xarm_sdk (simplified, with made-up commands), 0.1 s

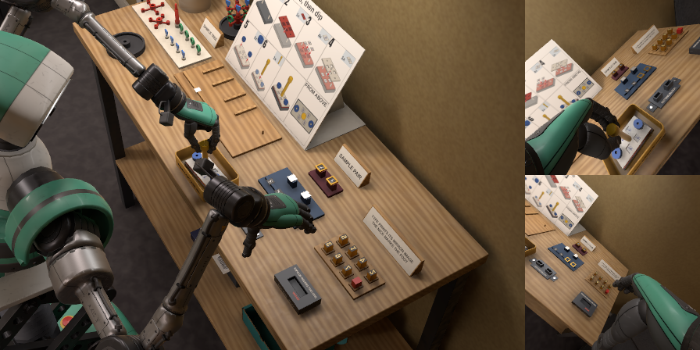R 365 -472 262, 0 0 -100, 100 0 0, 96, tips 15 -12 123, 21 106 124, 4 106 125, -13 107 122, -28 104 102. L 471 -76 99, -5 -6 -100, -91 41 2, 4, tips 15 -36 124, 23 -60 126, 6 -50 124, -10 -43 56, -22 -42 50. Base. Camera -129 -1064 1292, 41 52 -75, 79 -61 1
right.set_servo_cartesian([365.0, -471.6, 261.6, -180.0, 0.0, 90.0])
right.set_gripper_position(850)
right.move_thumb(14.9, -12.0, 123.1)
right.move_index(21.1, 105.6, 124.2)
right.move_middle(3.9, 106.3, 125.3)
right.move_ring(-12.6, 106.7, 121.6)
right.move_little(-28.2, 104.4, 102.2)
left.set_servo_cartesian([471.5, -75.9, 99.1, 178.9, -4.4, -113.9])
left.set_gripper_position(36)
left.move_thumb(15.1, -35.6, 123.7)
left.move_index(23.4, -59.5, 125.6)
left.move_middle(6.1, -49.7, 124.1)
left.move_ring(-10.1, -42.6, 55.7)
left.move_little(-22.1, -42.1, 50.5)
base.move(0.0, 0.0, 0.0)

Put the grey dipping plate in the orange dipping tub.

right.set_servo_cartesian([364.9, -471.8, 261.5, -180.0, 0.0, 90.0])
left.set_servo_cartesian([471.7, -76.0, 96.7, 178.9, -4.4, -113.9])
left.set_gripper_position(0)
left.move_thumb(19.2, -52.0, 118.2)
left.move_index(20.6, -43.0, 118.8)
left.move_middle(6.1, -50.7, 124.1)
left.move_ring(-10.6, -42.1, 56.4)
left.move_little(-21.7, -42.1, 50.3)
base.move(0.0, -0.1, 0.0)
